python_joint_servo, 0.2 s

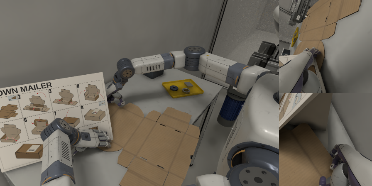R joints 85 26 -93 74 78 -63 23, 647 -97 53, -23 -13 -97, 86 44 -26, 30, tips 16 17 107, 15 80 109, 6 43 73, -10 41 66, -22 39 59. L joints 72 38 -85 74 116 -67 -105, 586 143 5, 28 -15 -95, 55 83 4, 96, tips 15 36 106, 21 -129 107, 3 -131 108, -11 -132 104, -31 -125 83. Torso joints 687. Base. Camera 171 491 675, 41 -71 -57, -84 -54 7
right.servo_j([1.475, 0.452, -1.625, 1.289, 1.356, -1.102, 0.409])
right.gripper.move(0.030)
right.move_thumb(0.016, 0.017, 0.107)
right.move_index(0.015, 0.080, 0.109)
right.move_middle(0.006, 0.043, 0.073)
right.move_ring(-0.010, 0.041, 0.066)
right.move_little(-0.022, 0.039, 0.059)
left.servo_j([1.259, 0.669, -1.476, 1.294, 2.024, -1.163, -1.835])
left.gripper.move(0.096)
left.move_thumb(0.015, 0.036, 0.106)
left.move_index(0.021, -0.129, 0.107)
left.move_middle(0.003, -0.131, 0.108)
left.move_ring(-0.011, -0.132, 0.104)
left.move_little(-0.031, -0.125, 0.083)
torso.move(0.687)
base.move(0.000, 0.000, 0.000)

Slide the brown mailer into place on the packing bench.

right.servo_j([1.474, 0.465, -1.624, 1.321, 1.355, -1.103, 0.419])
right.gripper.move(0.014)
right.move_thumb(0.016, 0.016, 0.106)
right.move_index(0.017, 0.068, 0.104)
right.move_middle(0.006, 0.044, 0.074)
right.move_little(-0.021, 0.039, 0.059)
left.servo_j([1.264, 0.666, -1.493, 1.298, 1.988, -1.132, -1.799])
left.move_index(0.019, -0.122, 0.111)
left.move_middle(0.002, -0.123, 0.112)
left.move_ring(-0.013, -0.131, 0.104)
left.move_little(-0.030, -0.125, 0.084)
